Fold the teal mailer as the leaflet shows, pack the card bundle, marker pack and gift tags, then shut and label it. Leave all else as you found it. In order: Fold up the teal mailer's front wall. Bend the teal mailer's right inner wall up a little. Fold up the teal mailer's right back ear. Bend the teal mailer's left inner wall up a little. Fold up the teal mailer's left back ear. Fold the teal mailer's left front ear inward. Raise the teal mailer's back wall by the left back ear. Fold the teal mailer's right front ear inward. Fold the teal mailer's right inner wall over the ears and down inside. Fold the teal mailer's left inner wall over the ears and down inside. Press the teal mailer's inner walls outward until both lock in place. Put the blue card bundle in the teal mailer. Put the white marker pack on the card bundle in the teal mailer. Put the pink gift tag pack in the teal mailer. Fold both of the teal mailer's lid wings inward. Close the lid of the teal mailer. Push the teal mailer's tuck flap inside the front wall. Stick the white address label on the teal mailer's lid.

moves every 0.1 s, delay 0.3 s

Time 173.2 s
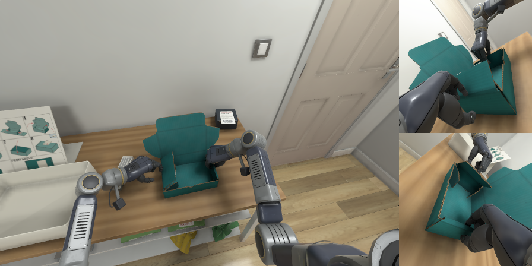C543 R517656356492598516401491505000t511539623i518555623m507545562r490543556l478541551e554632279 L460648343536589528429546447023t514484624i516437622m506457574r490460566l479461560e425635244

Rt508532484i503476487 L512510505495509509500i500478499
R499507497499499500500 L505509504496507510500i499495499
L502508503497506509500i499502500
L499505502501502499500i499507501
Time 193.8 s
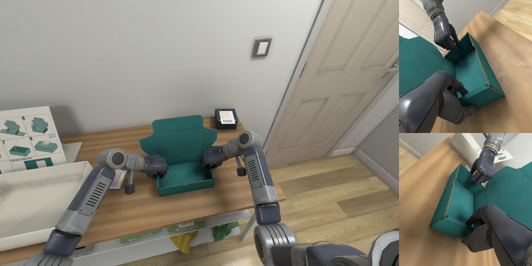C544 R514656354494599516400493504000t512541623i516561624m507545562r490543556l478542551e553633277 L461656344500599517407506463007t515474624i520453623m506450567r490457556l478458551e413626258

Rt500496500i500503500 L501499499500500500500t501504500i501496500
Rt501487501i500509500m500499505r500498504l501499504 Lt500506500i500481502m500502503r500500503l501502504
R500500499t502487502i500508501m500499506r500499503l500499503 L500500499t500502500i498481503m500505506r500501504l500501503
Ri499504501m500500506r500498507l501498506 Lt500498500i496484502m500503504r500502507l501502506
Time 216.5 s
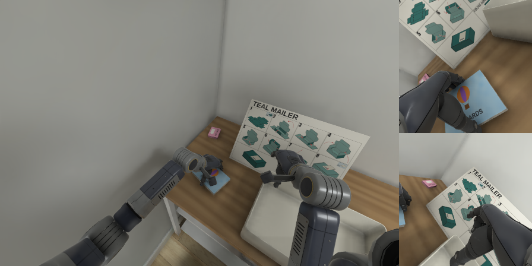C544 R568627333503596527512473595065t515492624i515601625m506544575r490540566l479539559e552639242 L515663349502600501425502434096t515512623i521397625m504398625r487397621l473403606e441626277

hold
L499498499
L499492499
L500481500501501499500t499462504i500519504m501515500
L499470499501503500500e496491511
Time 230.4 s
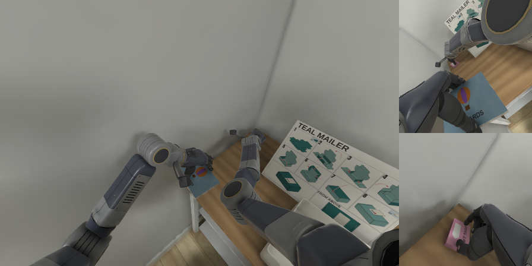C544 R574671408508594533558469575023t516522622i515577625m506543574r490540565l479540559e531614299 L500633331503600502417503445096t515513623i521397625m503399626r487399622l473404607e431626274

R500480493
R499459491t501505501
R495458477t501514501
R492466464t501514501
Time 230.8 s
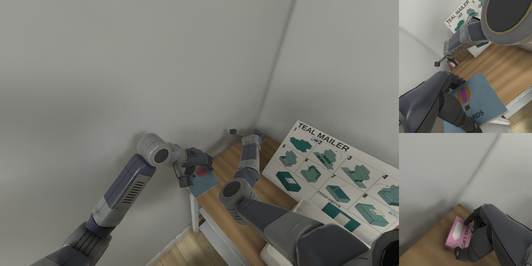C544 R574670406508595531558470576043t513502624i515577625m506543574r490540566l479539559e528613297 L500633331503600502417503445096t515513623i521397625m503399626r487399622l473404607e431626273

R491474457e478512469
R492479456t501504500e482513467
R492482455e487514465
R492483455e492514464 L500500499
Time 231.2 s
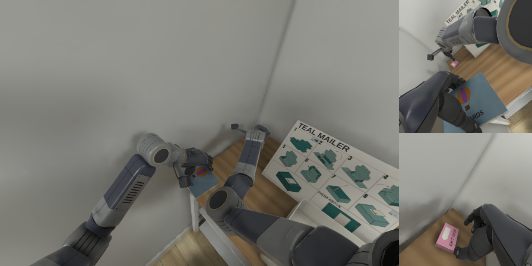C544 R571652393508594532558469575031t514514625i515577625m506543574r490540566l479539559e517616286 L500633331503600502417503445096t515513623i521397625m503399626r487399622l473404607e431626274

R493485458499495500500e501517466 L500506496500502500500
R494489462499488500500e513521468 L500512493500504500500
R495493465499484500500e523523469 L500514492500504500500t498463505
R496496466500482501500e530523469 L499514492500504500500
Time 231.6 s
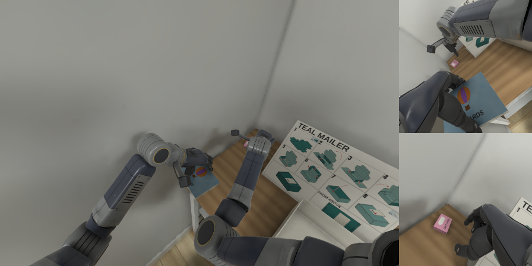C544 R568645376508594532557469576029t515516625i515577625m506543574r490540566l479539559e514624270 L500633330503600502416503445096t515513623i521397625m503399626r487399622l473404607e431627272

R496498466500481501500e536522468 L499514492500505500500
R496499467499482500500e542520468 L499513493501505500500
R496501471499484500500e543515470 L499507496
R497502475499486501500e534508475 L500502498
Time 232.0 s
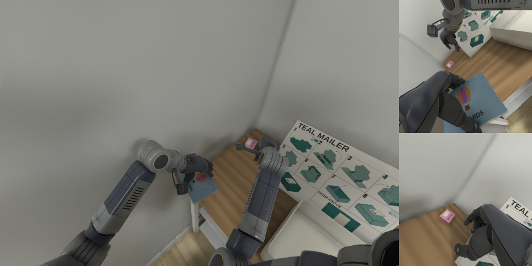C544 R565642361500594534537469588029t515516625i515577625m506543574r490540566l479539559e527634255 L500640328503600501413503451096t514513623i521397625m503399626r487399622l473404607e431630267

R498502476499487501500e513502483
R497501473500485501500e487497491
R495501468500483500500e478495496
R496501466499482500500
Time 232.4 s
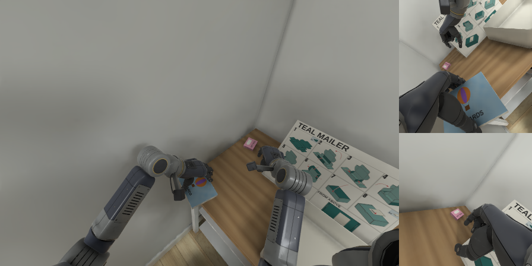C544 R563642350492594532515469594029t515516625i515577625m506543574r490540566l479539559e540638244 L500643327503600502411503454096t514513623i521397625m503399626r487399622l473404607e431631265

R497501466499482500500
R498501466500482500500
R498501467500481500500
R497501467499481500500e502501507
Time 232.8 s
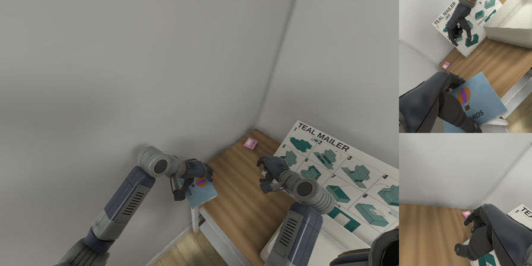C544 R561642334483594529487469594029t515516625i515577625m506543574r490540566l479539559e532636243 L500643327503600502411503454096t514513623i521397625m503399626r487399622l473404607e431631265

R497501469499483500500
R498501480499490500500
hold
R501501498499499501500
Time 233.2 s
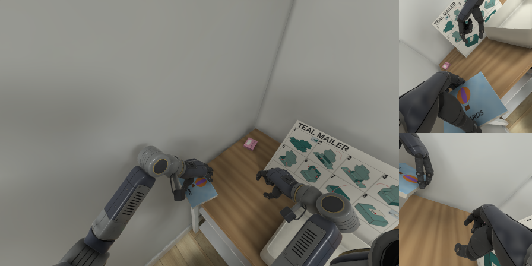C544 R559642322477594524464468588029t515516625i515577625m506543574r490540566l479539559e530636246 L500643327503600502411503454096t514513623i521397625m503399626r487399622l473404607e431631265

hold
hold
hold
hold
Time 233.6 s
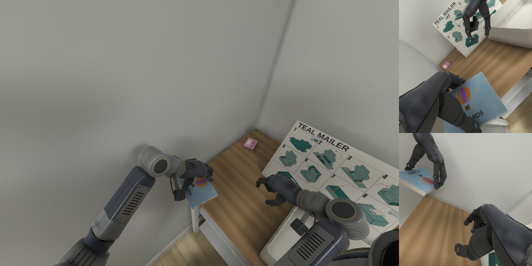C544 R559643318475594522458469585029t515516625i515577625m506543574r490540566l479539559e531636246 L500643327503600502411503454096t514513623i521397625m503399626r487399622l473404607e431631265

hold
Re495499506 Li500511503m501514500
Re491497511
Re490496513
Re490496513
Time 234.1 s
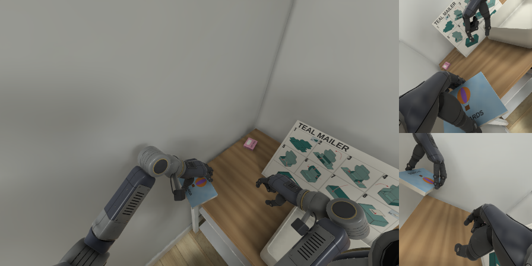C544 R559643318475594522459469586029t515516625i515577625m506543574r490540566l479539559e530636247 L500643327503600502411503454096t514513623i521397625m503399626r487399622l473404607e431631265

R500499505499502500500t500494500i500506500e494497512
R502499524498508500500t500486500i500515500
R504499540497513501500t500478500i500522500
R505499545496515502500t500482500i500518500e520506505
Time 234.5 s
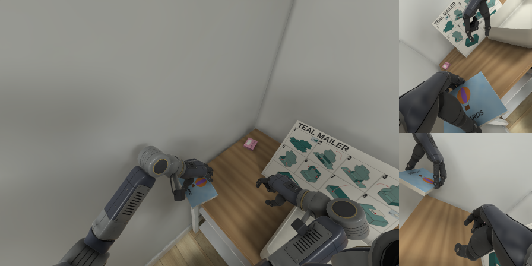C544 R559643320475594522460470586030t515515625i515578625m506543574r490540566l479539559e526634253 L500643327503600502411503454096t514513623i521397625m503399626r487399622l473404607e431631265

R505499546497515502500t500488499i500510499e505499521
R505499547497516501500e488491535
R505499548497516501500e482485540
R506501548497516501500e483483538
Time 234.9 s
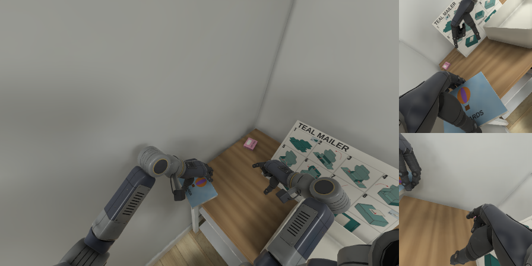C544 R561643339477595521479474594064t515493625i515601625m506543574r490540566l479539559e532635257 L500643327503600502411503454096t514513623i521397625m503399626r487399622l473404607e430631265

R507504547497516501500e486482535
R508508546497516501500e488481532
R509511545497516501500e491480530
R509514544497516501500e495481528
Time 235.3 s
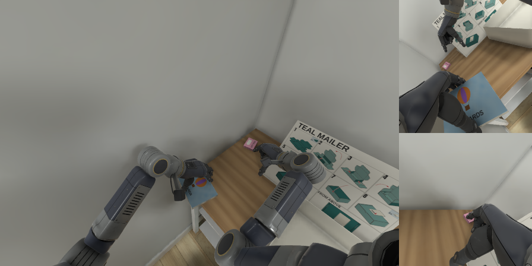C544 R564644362480596520505481598064t515492624i515598626m506543574r490540566l479539559e525628274 L500643326503600502411503454096t514513623i521397625m503399626r487399622l473404607e431631265

R510517543497516500500e498481528
R510519543497516501500e502480528
R510520542497516501500e506478529
R511520541497516501500
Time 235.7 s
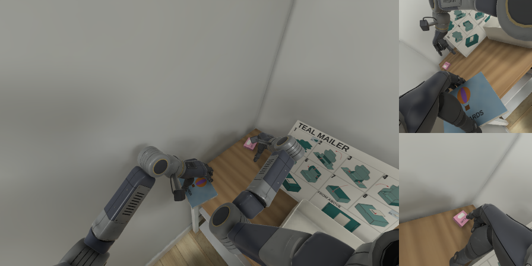C544 R569651382483597518529487595065t515491624i515598626m506543574r490540566l479539559e523619287 L500643326503600502411503454096t514513623i521397625m503399626r487399622l473404607e431631265

R510520541497515501500
R509519539497514501500
R508517536498514501500
R505510524499509500500
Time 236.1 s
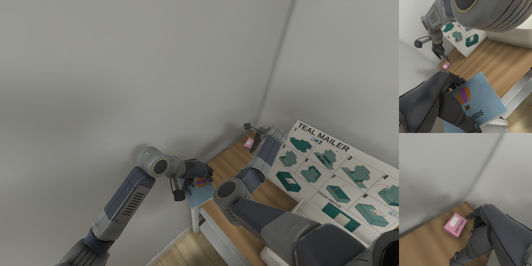C544 R573660398485598516547493588065t515491624i515599626m506543574r490540566l479539559e528610301 L500643326503600502411503454096t514513623i521397625m503399626r487399622l473404607e431631265

hold
R498499500501501500500
hold
Lr501507502
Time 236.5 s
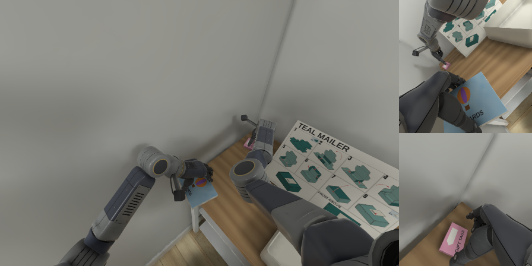C544 R576665409487598515558495581065t515491624i515599626m506543574r490540566l479539559e537604308 L500643326503600502411503454096t514513623i521397625m503399626r487399622l473404607e431631264

hold
hold
R500507498
R499514498500499500500 Lr501506501
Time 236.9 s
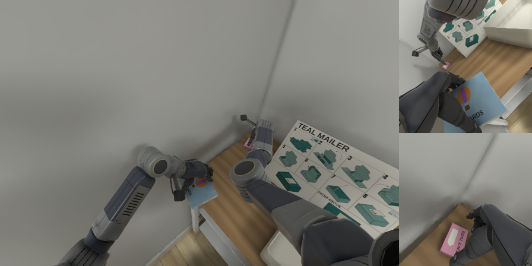C544 R576665409487598516559495581065t515491624i515599626m506543574r490540566l479539559e537604308 L500643326503600502411503454096t514513623i521397625m504399626r488398622l473404607e431631265

R499517498
R498517498500499500500
R498515498
R499512498501499500500
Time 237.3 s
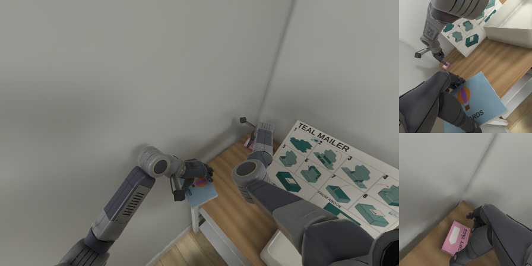C544 R575670409486598515558495581065t515491624i515599626m506543574r490540566l479539559e539605308 L500643326503600502411503454096t514513623i521397625m504399626r488398622l473404607e431631265

R499506498
R500501498
hold
Rt500505500i500499499
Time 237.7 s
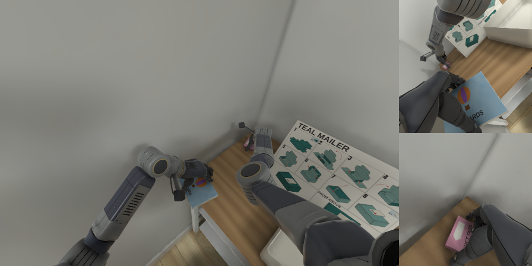C544 R575676409486598516557495582065t515491624i515599626m506543574r490540566l479539559e542606307 L500643326503600502411503454096t514513623i521397625m504399626r488398622l473404607e431631265

Rt500513500i500491499
Ri500492499 Lt500463504i499511502
Rt500512500i500494499
Rt500501500i500503499
Rt500512501i500490501m500500499r500500499l500500499
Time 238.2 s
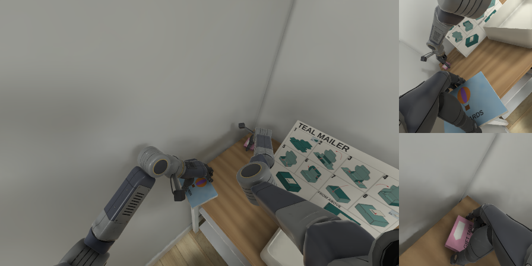C544 R575676409486598516557495582051t515501624i515591626m506543574r490540566l479539559e542606308 L500643326503600502411503454096t515513623i521397625m504399626r488398622l473404607e431631265

Rt501523499i501476500m500500497r500500497l501500497
Rt501533497i502467498
Rm500500497r500500497l501501497
Rt502534495i503468496m500500497r500500497l501501498
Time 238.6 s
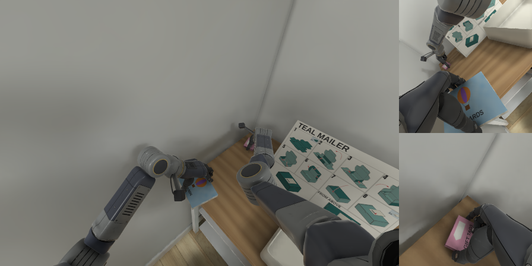C544 R575676409486598516557495582048t515503624i515590626m506543573r490540565l479539558e542606308 L500643326503600502411503454096t515513623i521397625m504399626r488398622l473404607e431631265

R500499498500500500500m500500497r500500497l500500498
Ri502468496m500500497r500500497l500500498
R500499499 Lt498463504r500506501
Rm500500497r500501497l500501498
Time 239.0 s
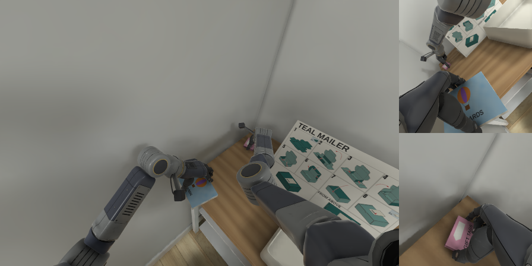C544 R575676409486598516557495582047t515505624i516589626m506543569r490540561l479540555e542606308 L500643326503600502411503454096t515513623i521397625m504399626r488398622l473404607e431631265

hold
R499494498m500500497l500501498
R499488498m500501498r499501499
R500477499
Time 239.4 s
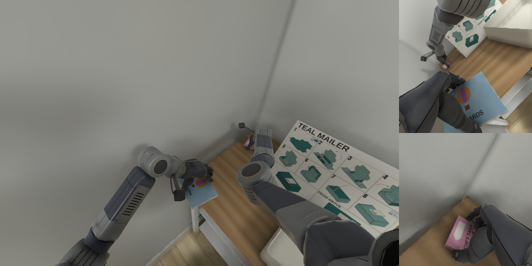C544 R575676409486598516557495582047t516505624i515589626m506544566r491541558l479540553e542606308 L500643326503600502411503454096t514513623i521397625m503399626r487398622l473404607e431631265

R500471498e487491503
R499479498t501533496m500501499r500501499l500501499
hold
L500499499
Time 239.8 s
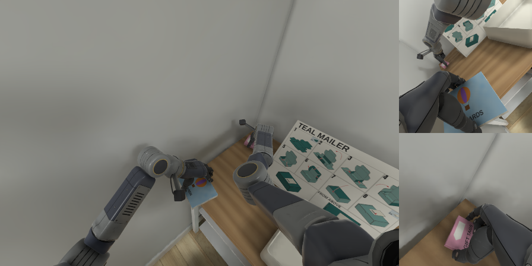C544 R575666409486598516557495582047t516505624i515589626m506544564r490541557l478541551e537604308 L500643326503600502411503454096t514513623i521397625m503399626r487398622l473404607e431631265

R501499499
hold
hold
hold
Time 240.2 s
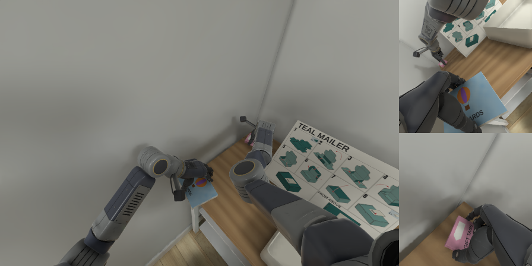C544 R575666409486598516557495582048t515505624i515589626m506545563r490542556l478542551e537604308 L500643326503600502411503454096t514513623i521397625m503399626r487398622l473404607e431631265

R500497499
hold
hold
hold
R494490481
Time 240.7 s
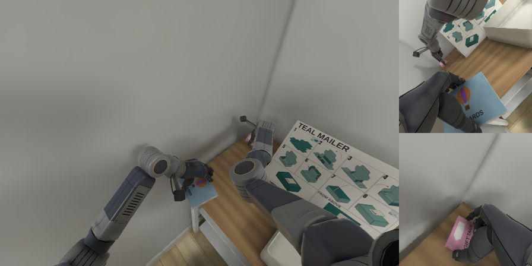C544 R575665409486598516557495582048t515505624i515589626m506545563r490542556l478542551e537604308 L500643326503600502411503454096t514513623i521397625m503399626r487398622l473404607e431631265

R489482464
R487478456
R487477454
R487478454
R488479455e476510472
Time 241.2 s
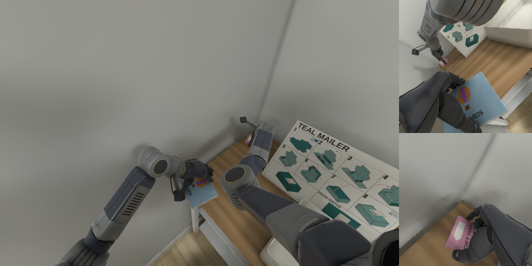C544 R572661399486598516557495582048t515505624i515589626m506545563r490542556l478542551e524609299 L500643326503600502411503454096t514513623i521397625m503399626r487398622l473404607e431631265

R488481456499498501500e480509473
R488483457499495500500e486511473
R490486459499490500500e494512476
R491489462499485501500
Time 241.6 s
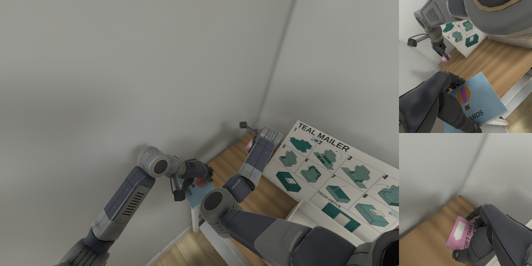C544 R566650377486598516556494582048t515505624i515589626m506545563r490542556l478542551e514614286 L500643326503600502411503454096t514513623i521397625m503399626r487398622l473404607e431631265

R491491464499483501500
R492493464500482500500
R492495463500482500500
R492496462499482501500e509513484
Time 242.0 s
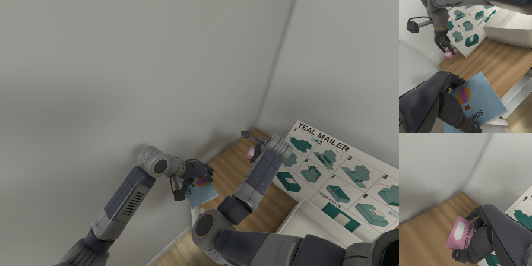C544 R563645363483598513542495590048t515505624i515589626m506545563r490542556l478542551e513621275 L500643326503600502411503454096t514513623i521397625m503399626r487398622l473404607e431631265

R491497462499482501500e509511485
R491499463499482500500e511512483
R492499463499482500500e512512482
R492499462500482501500e512510483
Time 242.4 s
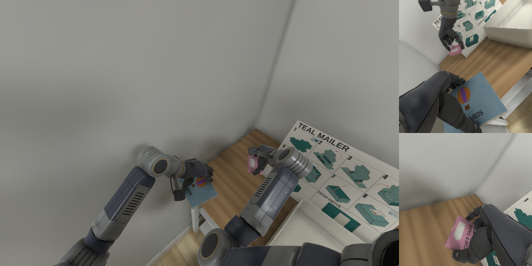C544 R558643345480598508514495599048t515505624i515589626m506545563r490542556l478542551e517627267 L500643326503600502411503454096t514513623i521397625m503399626r487398622l473404607e431631265

R492499462500482501500e511509483
R492499462499482500500e510507484
R492499462499482500500
R492500463499482501500
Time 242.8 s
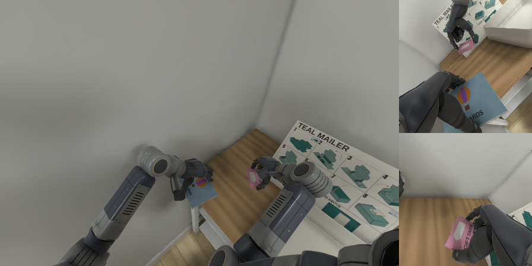C544 R555642331479598504490494599048t515505624i515589626m506545563r490542556l478542551e522632258 L500643326503600502411503454096t514513623i521397625m503399626r487398622l473404607e431631265

R494500475499488501500
R497500490
hold
hold
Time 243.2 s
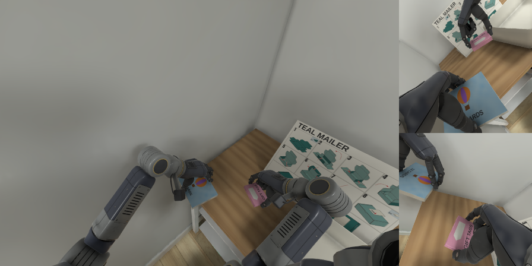C544 R552642315479598498464494593048t515505624i515589626m506545563r490542556l478542551e524633253 L500643327503600502411503454096t514513623i521397625m503399626r487398622l473404607e431631265

hold
hold
R500500498
R500501498
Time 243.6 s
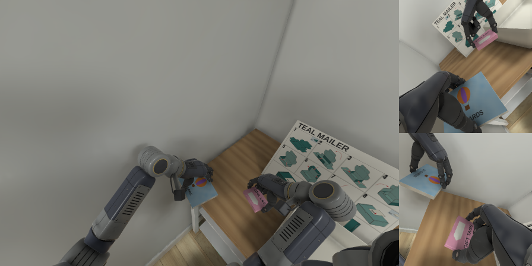C544 R552642314479598497464495593048t515505624i515589626m506545563r490542556l478542551e524633253 L500643327503600502411503454096t514513623i521397625m503399626r487398622l473404607e431631265

hold
hold
hold
B497497497
B491491490
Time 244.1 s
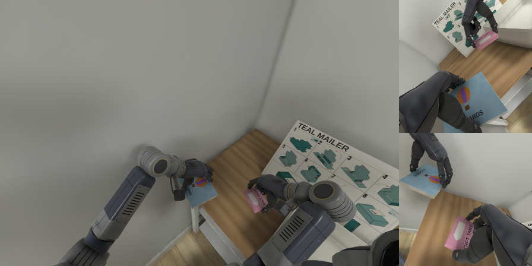C544 R552643314479598497464495593048t515505624i515589626m506545563r490542556l478542551e524633253 L500643327503600502411503454096t514513623i521397625m503399626r487398622l473404607e431631265

B483484482
B476477475
B469471469
B463465463
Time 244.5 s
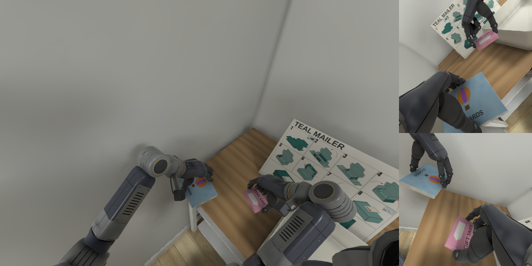C544 R553642313479598497464496593048t515505624i515589626m506545563r490542556l478542551e526633252 L501643326503600502411504454096t514513623i521397625m503399626r487398622l473404607e433631264

B459462457
B456459453
B453457452
B451456451
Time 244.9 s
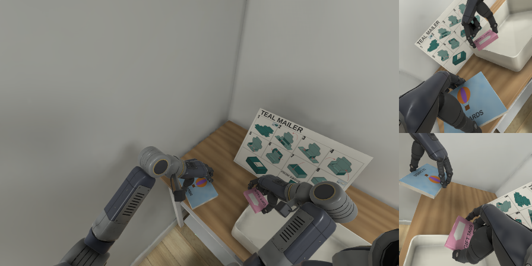C544 R552643314479598497464495593048t515505624i515589626m506545563r490542556l478542551e524633252 L500643326503600502411503454096t514513623i521397625m503399626r487398622l473404607e431631265

B452456450
B454458452
B456460455
B460463459
